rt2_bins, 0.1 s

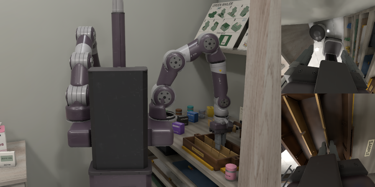R 63 -460 39, 0 0 -100, 35 -94 0, 14. L 430 162 133, 0 0 -100, 0 -100 0, 94. Base. Camera -1270 -67 605, 97 -2 -22, -2 -100 -1

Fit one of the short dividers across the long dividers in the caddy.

0 128 128 132 128 128 128 218 128 128 128 128 128 128 0 128 128 128
